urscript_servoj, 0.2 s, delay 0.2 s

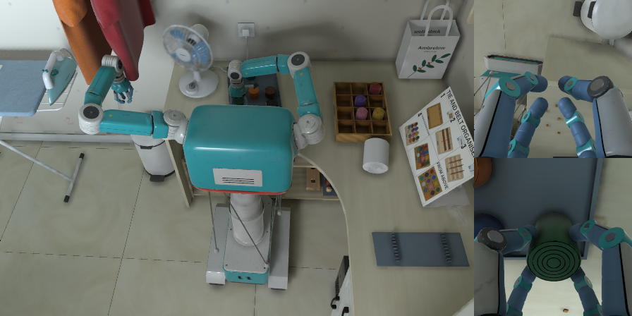R joints 104 17 -86 87 -81 77 125, 400 58 65, 1 0 -100, -81 59 0, 47, tips 0 -29 124, 31 0 123, 0 31 124, -30 0 123. L joints 91 126 -82 114 -70 93 60, 279 558 198, -1 1 -100, 60 80 0, 20, tips 0 17 123, 17 0 123, 0 -17 123, -17 0 123. Torso joints 320. Base. Camera -1026 -188 1621, 57 11 -81, 10 -99 -7
servoj([1.8157, 0.2979, -1.5044, 1.5212, -1.4122, 1.3441, 2.1903]) # right
rq_move(161) # right
set_thumb([0.000, -0.029, 0.124]) # right
set_index([0.031, 0.000, 0.123]) # right
set_middle([0.000, 0.031, 0.124]) # right
set_ring([-0.030, 0.000, 0.123]) # right
servoj([1.5968, 2.2077, -1.4341, 1.9933, -1.2263, 1.6145, 1.0543]) # left
rq_move(215) # left
set_thumb([0.000, 0.017, 0.123]) # left
set_index([0.017, 0.000, 0.123]) # left
set_middle([0.000, -0.017, 0.123]) # left
set_ring([-0.017, 0.000, 0.123]) # left
set_torso([0.320])
set_base([0.000, 0.000, 0.0000])

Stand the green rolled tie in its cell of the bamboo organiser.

servoj([1.8188, 0.2996, -1.5022, 1.5246, -1.4097, 1.3462, 2.1927]) # right
rq_move(196) # right
set_thumb([0.000, -0.015, 0.119]) # right
set_index([0.012, 0.000, 0.117]) # right
set_middle([0.000, 0.011, 0.117]) # right
set_ring([-0.013, 0.000, 0.117]) # right
set_middle([0.000, -0.016, 0.123]) # left
set_ring([-0.016, 0.000, 0.123]) # left
set_base([0.000, 0.000, -0.0004])
